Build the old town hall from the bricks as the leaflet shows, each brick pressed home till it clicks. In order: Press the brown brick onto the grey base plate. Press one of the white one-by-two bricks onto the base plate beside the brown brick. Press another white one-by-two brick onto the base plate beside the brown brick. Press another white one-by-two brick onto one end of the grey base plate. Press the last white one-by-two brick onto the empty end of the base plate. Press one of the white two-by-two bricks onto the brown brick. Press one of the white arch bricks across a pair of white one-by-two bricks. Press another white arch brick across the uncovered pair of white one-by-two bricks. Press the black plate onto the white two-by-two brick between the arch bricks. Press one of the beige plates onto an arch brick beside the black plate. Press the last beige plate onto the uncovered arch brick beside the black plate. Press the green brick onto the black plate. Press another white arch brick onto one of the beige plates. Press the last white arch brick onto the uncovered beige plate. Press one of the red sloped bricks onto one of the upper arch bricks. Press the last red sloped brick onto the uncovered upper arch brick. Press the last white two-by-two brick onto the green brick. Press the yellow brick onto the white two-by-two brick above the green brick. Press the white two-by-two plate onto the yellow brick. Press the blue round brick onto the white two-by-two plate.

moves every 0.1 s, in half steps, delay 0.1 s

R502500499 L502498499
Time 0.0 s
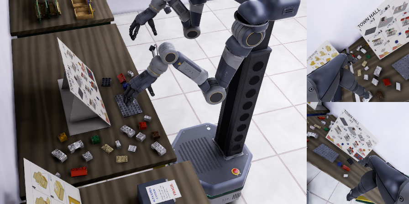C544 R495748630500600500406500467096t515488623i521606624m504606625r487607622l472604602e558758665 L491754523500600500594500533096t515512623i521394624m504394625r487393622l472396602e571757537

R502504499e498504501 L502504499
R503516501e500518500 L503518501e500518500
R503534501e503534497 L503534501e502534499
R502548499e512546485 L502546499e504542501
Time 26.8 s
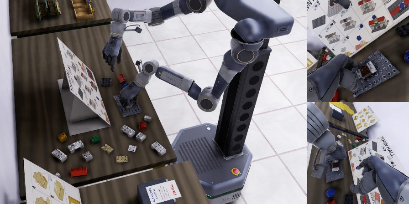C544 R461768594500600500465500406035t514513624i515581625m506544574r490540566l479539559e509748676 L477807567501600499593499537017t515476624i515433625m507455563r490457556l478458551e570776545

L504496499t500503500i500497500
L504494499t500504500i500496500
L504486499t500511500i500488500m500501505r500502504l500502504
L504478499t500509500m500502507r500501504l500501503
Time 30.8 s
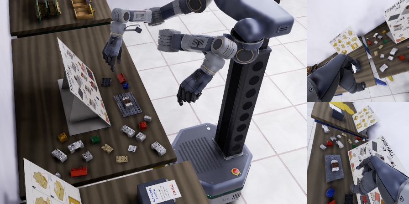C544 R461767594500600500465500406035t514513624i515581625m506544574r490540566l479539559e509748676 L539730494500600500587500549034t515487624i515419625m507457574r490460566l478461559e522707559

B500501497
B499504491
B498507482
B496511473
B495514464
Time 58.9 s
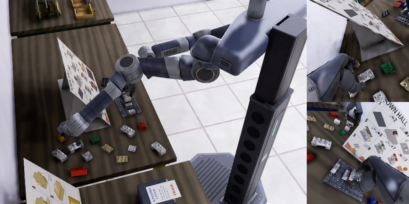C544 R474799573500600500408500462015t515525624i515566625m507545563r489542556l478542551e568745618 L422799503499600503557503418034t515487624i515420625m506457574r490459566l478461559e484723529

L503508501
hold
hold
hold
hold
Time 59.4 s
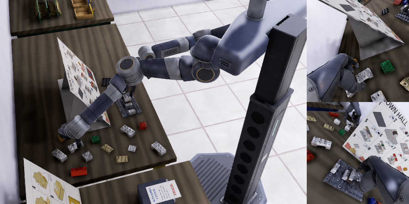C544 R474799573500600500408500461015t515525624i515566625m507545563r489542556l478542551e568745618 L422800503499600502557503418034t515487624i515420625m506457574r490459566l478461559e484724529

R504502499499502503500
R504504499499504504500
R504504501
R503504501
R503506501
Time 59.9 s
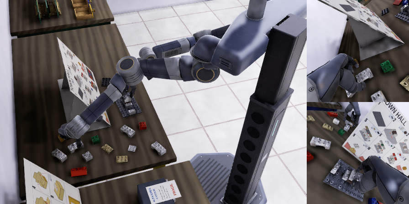C544 R474800573499600500407499463015t515525624i515566625m507545563r489542556l478542551e569746618 L422800503498600502557503418034t515487624i515420625m506457574r490459566l478461559e484723529

R504508499
hold
hold
hold
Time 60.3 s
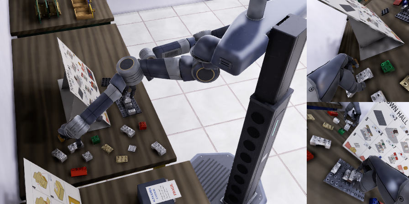C544 R474801573499600500407499463015t515525624i515566625m507545563r489542556l478542551e569746618 L422800503498600502557503418034t515487624i515420625m506457574r490459566l478461559e484723529

R503504501t503521494i503479493r500501500
R503508501t503522494
R503512501i503478493
R504514501
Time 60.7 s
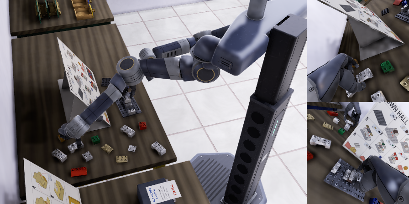C544 R474801573498600500407498463015t516525624i515566625m507545563r490543556l478542551e569746618 L422800503498600502557503418034t515487624i515420625m506457574r490459566l478461559e484723529

R504518501
R504520501
hold
hold
R505512502t502511497i502489497 L500510500t500495500i500505500
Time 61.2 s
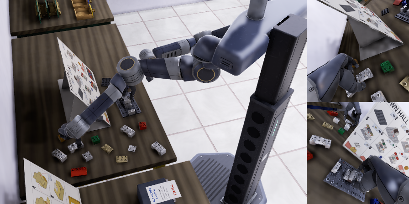C544 R474802573498600500407498463015t515525624i515566625m507545563r490543556l478542551e569746617 L422800503498600502557503418034t515487624i515420625m506457574r490459566l478461559e484724529

R505508502t500499500i500499500 L500520500
R505502502t500498500i500501500 L500528500t500495500
R505498502t500497500i500503500 L502528499t500496500i500504500
Rt500497500i500503500 L502520499t500497500i500504500
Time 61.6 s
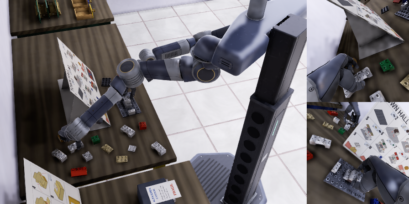C544 R474802573499600500407499463018t515523624i515567625m507545563r490543556l478542551e569747617 L421805503499600502557503418027t515483624i515424625m506457574r490459566l478461559e484727527

R504498501t500493500i500509500m500499503r500499502l500499501 L503510501t500497500i500504500
R504496499i500509500m500499507r500500504l500500503 L504502501t500497500i500504500
Rm500498507r500499505l501498505 Lt500496500i500504500
Rm499499507r500499503l501499503 Li500504500
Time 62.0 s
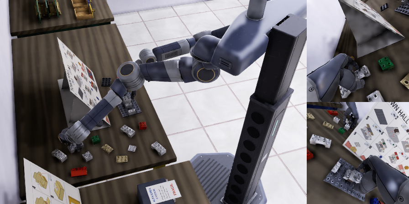C544 R474802573499600500407499463028t515517624i515576625m507544567r490543559l478541553e569747618 L421808503499600502557503418022t515479624i515428625m506457574r490459566l478461559e485728526

Rm499500505r500497504l501498504 Lt500496500i500504500
Rr500498503 Lt500496500i500504500
Rm500501502r500498503l501499503 Li500504500
Rr500500502l500500502 Lt500498500i500503500
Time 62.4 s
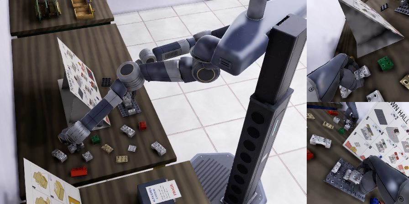C544 R474802573499600500407499463030t515516624i515578625m506544573r490540564l479539558e569747618 L421808503499600502557503418017t515476624i516431626m506457574r490459566l478461559e485728526

Rr500500502 Lt501492498i501509498m500499498r500500498l501500499
Lt501486496i502515495m501500497r500500497l501500497
Rt500497501i500504501 Lt501484496i502516495m501500497
Rt500489502i500513502 Lt501483496i502517495m500500497r500500497
Rt500480501i500522500 Li502516496m500500497r500500497l501499497
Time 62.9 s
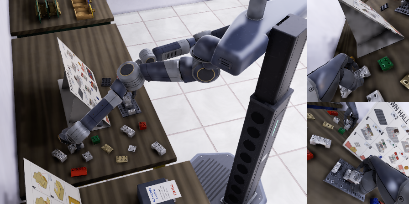C544 R474802573499600500407499463037t515512625i515583627m506544574r490540566l478539559e569747618 L421808503499600502557503418015t515475624i516434625m507457571r490460563l479461557e485728526

Rt500477498i501522497 Lm500500497
Rt500483497 Li502516495m500500497r500500497
Lm500500497r500500497l500500498
Ri500505498
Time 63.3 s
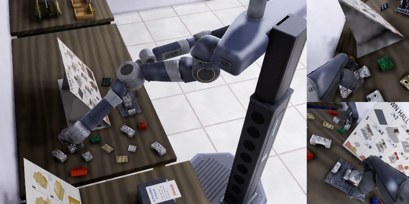C544 R474802573499600500407499463068t515489623i516601625m506544574r490540566l478539559e569747618 L421808503499600502557503418015t515475624i516434625m506457567r490460559l479460554e485728526

Lm500500497r500499497l500500498
hold
R503494501t500511501i500494500 L503494501
R504484501t500516500i500489500 L503484501t502483495m500499498r499499499l500499499
R506468504500502500500t500515498 L503466501
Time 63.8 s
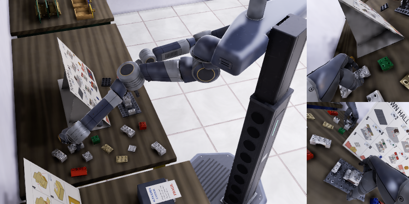C544 R474801573499600500407499463063t515494624i515598626m506544574r490540566l478539559e569746618 L421807503499600502557503418015t515475624i516434625m506457564r490459557l479460552e485727527

R514450516500508500500t500507499i499497500 L504444501e495470517
R528442537500518500500t500509501i500492500m500500499r500501499l501500499 L504422501e495460521
R550454567500534500500t500501500i500497497m500500501r500501500l501500500 L505402502500498500500e494450524
R565472591500546500500t500504501i500495500m500499500 L510392503e498442529
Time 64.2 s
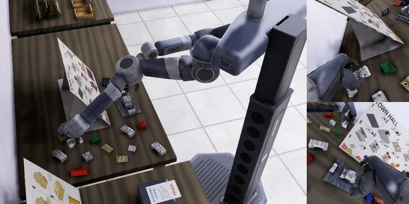C544 R478791579498600500404499473044t515507624i515588626m506544573r490540565l479539559e574747626 L421794503498600502557503418015t515474624i516433625m506456562r490458556l478459551e483719532

R570488600500550500500t500508500i500492501m500500498r500500498l500500498 L512388504500498500500
R573498601501552497500t500499499i500501500m500500501r500500501l500500501e569532537 L515388505500496500500
R573506603501554497500t500502500i500497498m500500499r500499500l500501500e568530529 L520390508499494498500
R573508603499554498500t500505500i500494498m500500497r500500498l500501498e569532520 L526392512499492498500
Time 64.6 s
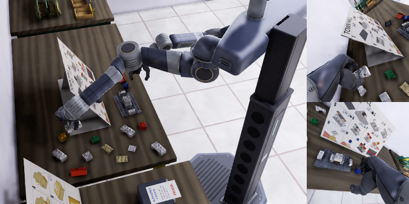C544 R493788601498600500401498511038t516511623i515583625m506544573r490540565l479539559e590755635 L424769505498600502560503420015t515474624i516433625m506456562r490458556l478459551e484706539

R573508603499552498500t500510501i500490499m500500497l501500497 L537396519500490500500
R573510603501552497500t500494499i500507499m500500502r500500501l500499501 L550406527500486500500e529452556
R573510603501552497500t499490498r500500502l500500502 L568426535500478500500e544454574
R573510603499552498500l500500502 L583456542502474499500
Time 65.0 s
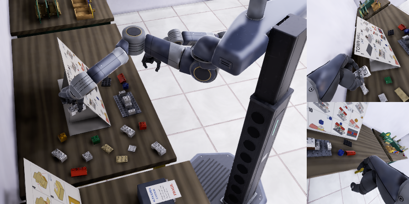C544 R508790624499600500413499549035t515513624i515581623m506543573r490540564l479539558e605762636 L433748509497600502567503426015t515474624i516433625m506456562r490458556l478459551e491695552

R571510604499552498500t500495499r500500501l500500501 L592494548501472497500
R566508595499548498500r500500501e539514497 L593524552499470498500e575510590
R556506580499542498500e530506500 L591542552499470498500e584516587
R545504560501532497500e521504499 L587548554499470498500e596522582
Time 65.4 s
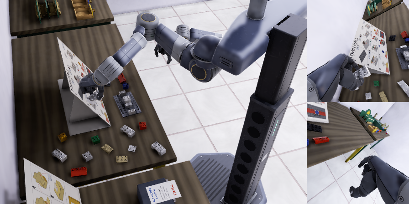C544 R523792645499600499437500578046t515505622i515588623m506544574r490540566l478539559e615765635 L452748520497600502582503443015t515474624i516433625m506456562r490458556l478459551e507695571

R529504540502522499500t498501500e513502500 L580550556499468498500e613528578
R516502522502512499500t497501500e504502501 L574552563500466500500e632528572
R507500508 L564556571500464500500e656524561
R503498501500500500500 L553556577499464498500e666518542
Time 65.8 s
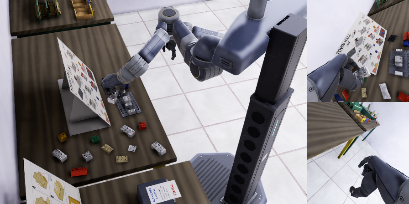C544 R528793653500600500449500586045t513506622i515588623m506544574r490540566l478539559e617766635 L469760534497600501594503465015t515474624i516433625m506456562r490458556l478459551e535701587

L539558584499464498500e662512520
R501498497 L523560587500462500500e639490503
L507558591500462500500
L496552584500466500500
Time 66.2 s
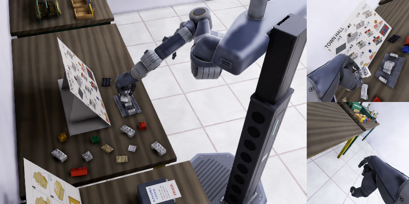C544 R528792653500600500449500586045t512506622i515588623m506544574r490540566l478539559e617766635 L476773553498600500600502493015t515474624i516433625m506456562r490458556l478459551e564699589

L489542570498472501500
L485532559501476502500e483454495
L485528554501480502500e489486500
L485530554501480502500e510540505
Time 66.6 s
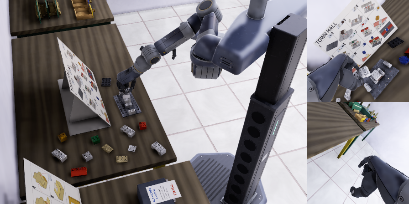C544 R528793653500600500449500586045t512506622i515588623m506544574r490540566l478539559e617766635 L473782568498600500599502513015t515474624i516433625m506456562r490458556l478459551e564691588

L485530554501478502500e527592505
L487532552500478500500e532616499
L488538549500476500500e519608493
L489548546503476501500e497592491
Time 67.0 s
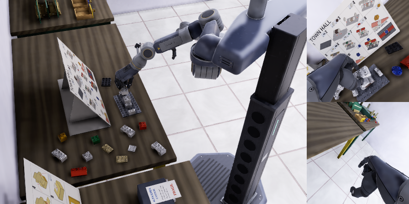C544 R528792653500600500449500586045t512506622i515588623m506544574r490540566l478539559e617766635 L470789581498600499596502528015t515474624i516433625m506456562r490458556l478459551e570713588

L494544530503484501500e493562492
L499532504502492499500e496530495
L504518492e495514498
L502506495e497506499
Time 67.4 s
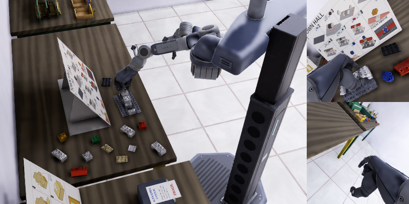C544 R528792653500600500449500586045t512506622i515588623m506544574r490540566l478539559e617766635 L469798586498600499593502538015t515474624i516433625m506456562r490458556l478459551e569722586

R501500497 Le498500501
hold
hold
hold
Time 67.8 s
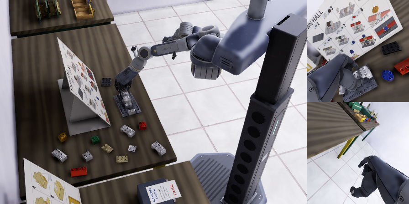C544 R528793653500600500449500586045t512506622i515588623m506544574r490540566l478539559e617766635 L469798585498600500593502538015t515474624i516433625m506456562r490458556l478459551e569722586

hold
R499498496 L499498496
hold
hold
hold
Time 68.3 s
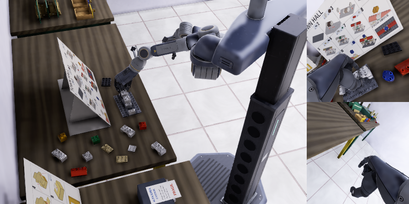C544 R528793653500600500449500586045t512506622i515588623m506544574r490540566l478539559e617766635 L469798585498600500593502538015t515474624i516433625m506456562r490458556l478459551e569721587

L502500495498498501500
L504502492
L502504493
L501504496
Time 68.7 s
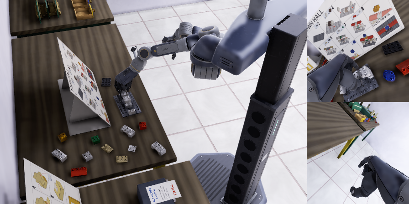C544 R528792653500600500449500586045t512506622i515588623m506544574r490540566l478539559e617766635 L469799584498600499592503538015t515474624i516433625m506456562r490458556l478459551e569722586

L501506497
L501508497
hold
hold
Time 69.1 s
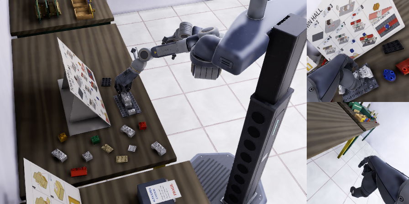C544 R528792653500600500449500586045t512506622i515588623m506544574r490540566l478539559e617766635 L469800584497600499592503538015t515474624i516433625m506456562r490458556l478459551e569723586

L501504497t502487497i501512497r500499499l500499500
L501506497t500496499i500504499r500499500
L501502497t500501500i500499500r500501500l500501500
L501494497t500502500i501498500r500501500l500501500
L501482497t500503500i501497500
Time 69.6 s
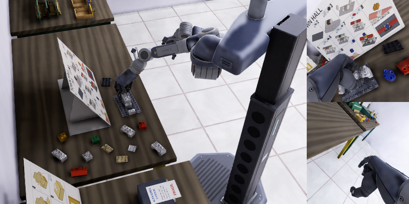C544 R528793653500600500449500586045t512506622i515588623m506544574r490540566l478539559e617766635 L469800584497600499592503538017t515476624i515432625m506456562r490458556l478459551e569723586

L494472496t500504500i500496500e496480506
L469476486501500497500t500511500i499489500m500501505r500502502l501501503e464476511
L449490476502500495500t500509500m500502507r500501506e436480512
L461504480m500502508r500501505l501501506e451492507
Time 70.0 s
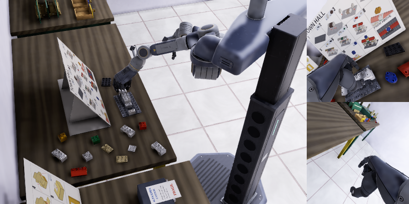C544 R528792653500600500449500586045t512506622i515588623m506544574r490540566l478539559e617766635 L465796582499600499592501539028t515483624i515424625m506456565r490460557l478460552e562719588

L486512490m500500506
L499518498i500499500m500499505r500499504
L504524499l500500502
L504522499r500499503
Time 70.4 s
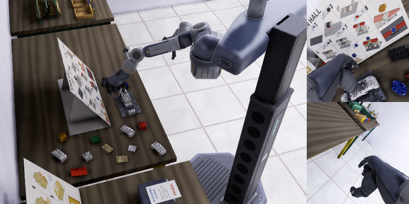C544 R528792653500600500449500586045t512506622i515588623m506544574r490540566l478539559e617766635 L461798581500600500592500538033t515487624i515420625m506457573r490460563l479461557e560720588

L503522497t501501501r500500502l500500502
L501524497
L503522497
L505498496t502501501
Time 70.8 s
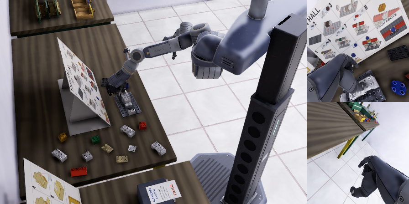C544 R528792653500600500449500586045t512506622i515588623m506544574r490540566l478539559e617766635 L461799581500600501592499538034t513487624i515420625m506457574r490459566l478461559e559720588

L505474496e511486502
L501468497t501501501
hold
hold
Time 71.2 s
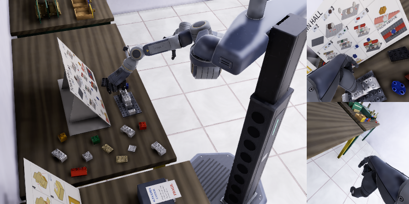C544 R528793653500600500449500586045t512506622i515588623m506544574r490540566l478539559e617766635 L462795581500600500592500538035t515488625i515420625m506457574r490459566l478461560e561717588

Lt500499499
hold
L500496489500498500500
L505492477501496502500
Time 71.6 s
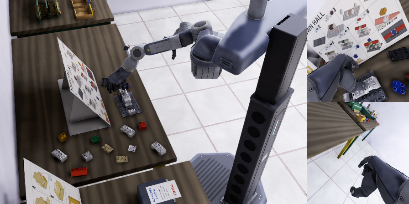C544 R528793653500600500449500586045t512506622i515588623m506544574r490540566l478539559e617766635 L462795581500600500592500539034t516487624i515420625m506457574r490459566l478461560e561717588

L508488457503494501500
L511482436504492501500
L509474414505488502500e485458505
L507470395506486504500e477450506
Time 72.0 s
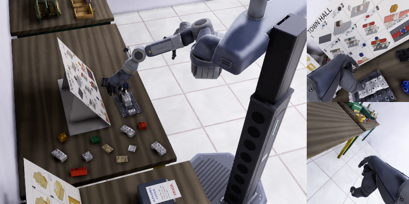C544 R528792653500600500449500586045t512506622i515588623m506544574r490540566l478539559e617766635 L463791570499600502590500543034t516487624i515420625m506457574r490459566l478461560e560711589

L501468385506484504500e457450505
L493466379506482504500e439454501
L482464379506482504500
L470464381503484503500
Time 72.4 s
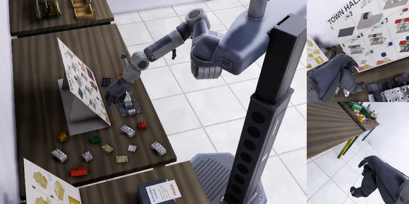C544 R528792653500600500449500586045t512506622i515588623m506544574r490540566l478539559e617766635 L463784545495600506584501555034t515487624i515420625m506457574r490459566l478461560e548702589

L456466388504484505500
L443466395504484505500e400504476
L429468404504486505500e392494465
L418470413504486505500
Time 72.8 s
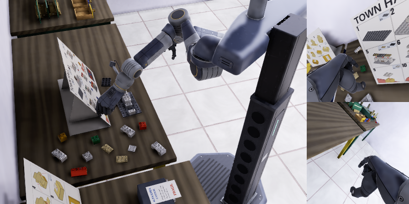C544 R528793653500600500449500586045t512506622i515588623m506544574r490540566l478539559e617766635 L452777522491599509576502565034t515487624i515420625m506457574r490459566l478461560e526702584

L408472422504486505500
L403476431504488505500e409500441
L398484435502488506500e415506435
L397498437502488506500e422524432
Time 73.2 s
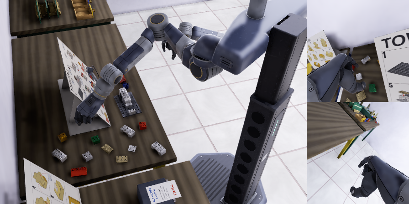C544 R528792653500600500449500586045t512506622i515588623m506544574r490540566l478539559e617765634 L430771505487599511570502572034t515487624i515420625m506457574r490459566l478461560e505702570

L404528441502490506500e432540429
L415556448502490506500e442556427
L438580463501492504500e461566438
L460596478501494504500e478568451
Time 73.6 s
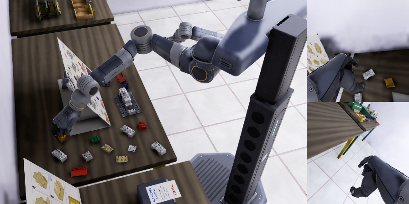C544 R528792653500600500449500586045t512506622i515588623m506544574r490540566l478539559e617766635 L410779493483598511564502577034t515487624i515420625m506457574r490459566l478461560e492713555

L481590490
L493574498
L499550503
L503530503
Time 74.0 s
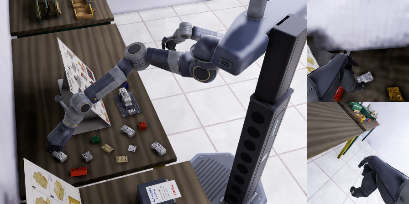C544 R528792653500600500449500586045t512506622i515588623m506544574r490540566l478539559e617766635 L405797490482598511562502578034t515487624i515420625m506457574r490459566l478461560e491724549

hold
L504502501
hold
hold
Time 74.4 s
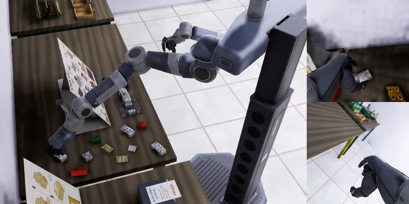C544 R528792653500600500449500586045t512506622i515588623m506544574r490540566l478539559e617766635 L406800490482598511562503578034t515487624i515420625m506457574r490459566l478461560e491725548

hold
hold
L505496502
hold
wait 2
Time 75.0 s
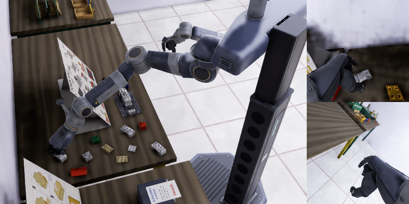C544 R528792653500600500449500586045t512506622i515588623m506544574r490540566l478539559e617766635 L406800491482598511562503578034t515487624i515420625m506457574r490459566l478461560e492725549

L502510499t500496500i500504500
L502520499t500495500i500505500
L502528499i500505500
L502528499t499496500i500505500e500516489
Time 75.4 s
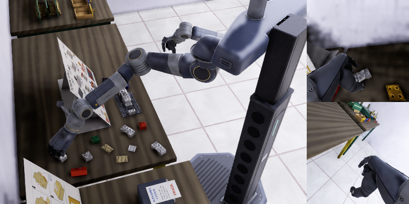C544 R528792653500600500449500586045t512506622i515588623m506544574r490540566l478539559e617766635 L406804491482598511562503578028t516483624i515424625m506457574r490459566l478461560e492728547

L504520499t499497500i500505500e499510492
L504510499t500497500i500505500e500508494
Lt500497500i500505500e501506497
Lt500497500i500505500
